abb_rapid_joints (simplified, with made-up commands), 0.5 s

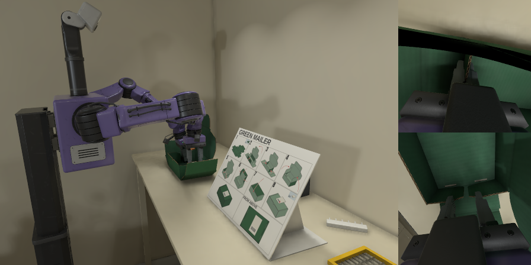R joints 99 21 71 90 -55 -89 9, 502 -40 82, 0 0 -100, 99 -12 0, 41. L joints 114 32 41 96 -65 -54 62, 555 190 29, 19 -2 -98, -12 -99 0, 6. Torso joints 823. Base. Camera -21 -1144 476, 44 88 -21, 89 -45 -4
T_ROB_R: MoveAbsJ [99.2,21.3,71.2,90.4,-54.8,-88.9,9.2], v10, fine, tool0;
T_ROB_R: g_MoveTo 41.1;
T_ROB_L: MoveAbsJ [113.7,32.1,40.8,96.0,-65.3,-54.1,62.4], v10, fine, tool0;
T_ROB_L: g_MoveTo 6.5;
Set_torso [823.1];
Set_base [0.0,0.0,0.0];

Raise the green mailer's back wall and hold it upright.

T_ROB_R: MoveAbsJ [98.4,20.9,70.8,89.7,-56.0,-87.9,8.8], v10, fine, tool0;
T_ROB_R: g_MoveTo 41.4;
T_ROB_L: MoveAbsJ [115.0,32.6,40.7,97.0,-63.2,-55.8,62.0], v20, fine, tool0;
T_ROB_L: g_MoveTo 21.5;
Set_base [-0.1,0.0,0.0];
